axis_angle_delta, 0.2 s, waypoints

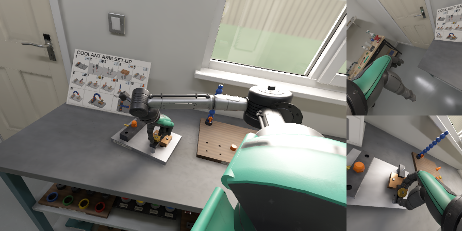R 423 -444 81, 0 0 -100, -6 -100 0, 34, tips 14 21 124, 23 69 125, 6 70 125, -10 41 58, -22 41 53. L 556 -38 488, 0 0 -100, -100 0 0, 96, tips 15 12 123, 21 -106 124, 4 -106 125, -13 -107 122, -28 -104 102. Base. Head -53 26. Camera 136 -74 487, 45 -72 -53, -79 -60 14

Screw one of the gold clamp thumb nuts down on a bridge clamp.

right position: 0.1 -0.2 0.0; rotation: 0.00 0.00 1.00 28.0; gripper: 3.4; thumb: 0.1 0.1 0.0; index: 0.0 0.1 0.0; middle: 0.0 0.1 0.0; ring: 0.0 0.0 0.4; little: 0.1 -0.1 0.4
left position: 0.0 0.0 0.0; rotation: 0.38 -0.91 0.18 0.1
base: 0.0 0.0 0.0
